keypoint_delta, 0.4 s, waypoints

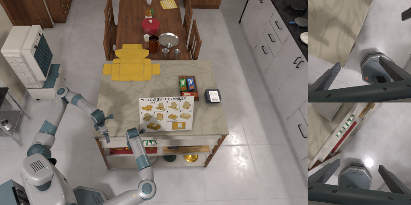R -93 1525 646, 0 100 0, 57 0 -82, 128. L -324 1507 762, 0 100 0, 56 0 -83, 128. Base. Camera 1637, 3 82 57, 100 -3 0

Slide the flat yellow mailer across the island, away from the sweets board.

L500500500 B461586452
